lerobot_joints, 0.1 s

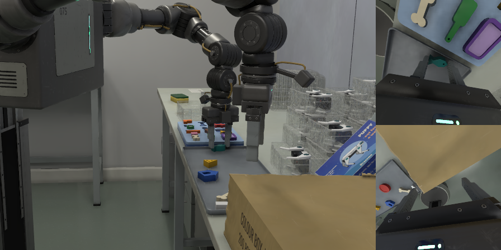R joints 110 22 -114 86 -75 19 154, 582 -206 204, 0 0 -100, 0 -100 0, 110. L joints 91 65 -117 110 -66 -8 79, 414 449 28, 0 0 -100, 82 58 0, 46. Torso joints 687. Camera 656 -1138 452, -21 95 -22, 98 22 2
{"right_j1.pos": 109.6, "right_j2.pos": 21.8, "right_j3.pos": -113.6, "right_j4.pos": 86.5, "right_j5.pos": -75.1, "right_j6.pos": 19.1, "right_j7.pos": 153.5, "right_grip.pos": 100, "left_j1.pos": 91.3, "left_j2.pos": 64.9, "left_j3.pos": -116.7, "left_j4.pos": 110.2, "left_j5.pos": -65.7, "left_j6.pos": -7.8, "left_j7.pos": 78.8, "left_grip.pos": 42, "t1.pos": 686.7}

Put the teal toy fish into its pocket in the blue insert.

{"right_j1.pos": 109.6, "right_j2.pos": 21.8, "right_j3.pos": -113.6, "right_j4.pos": 86.5, "right_j5.pos": -75.1, "right_j6.pos": 19.1, "right_j7.pos": 153.5, "right_grip.pos": 100, "left_j1.pos": 92.7, "left_j2.pos": 65.4, "left_j3.pos": -116.1, "left_j4.pos": 111.3, "left_j5.pos": -67.4, "left_j6.pos": -7.1, "left_j7.pos": 79.5, "left_grip.pos": 33, "t1.pos": 686.8}
